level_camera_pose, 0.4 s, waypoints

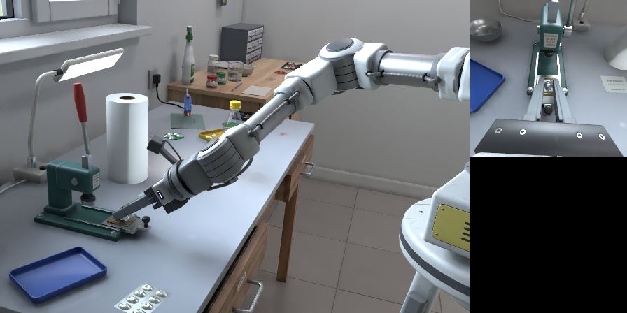R -183 452 863, -74 60 29, 36 0 93, 17. Camera 494, 3 35 94, 100 -7 0
R454613466426560529536500593017

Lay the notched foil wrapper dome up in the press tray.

R454613466425560527534500594032
